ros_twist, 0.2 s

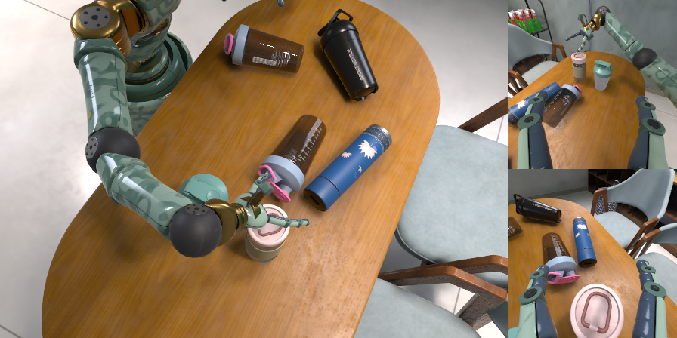R 572 -327 225, 46 73 -51, 87 -49 9, 83, tips 0 -50 96, 0 49 97. L 375 -48 310, 33 -87 -37, -93 -36 -1, 83, tips 0 50 96, 0 -49 97. Camera 597 -544 794, -14 39 -91, 90 44 4

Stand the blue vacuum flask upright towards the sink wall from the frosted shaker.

right_twist: {linear: {x: 0.059, y: 0.197, z: -0.020}, angular: {x: -0.65, y: 0.20, z: 0.08}}
right_gripper: {position: 0.083}
right_thumb: {thumb_x: 0.000, thumb_y: 0.000, thumb_z: 0.000}
right_index: {index_x: 0.000, index_y: 0.000, index_z: 0.000}
left_twist: {linear: {x: 0.000, y: 0.000, z: 0.000}, angular: {x: 0.00, y: 0.00, z: 0.00}}
left_gripper: {position: 0.083}
left_thumb: {thumb_x: 0.000, thumb_y: 0.000, thumb_z: 0.000}
left_index: {index_x: 0.000, index_y: 0.000, index_z: 0.000}
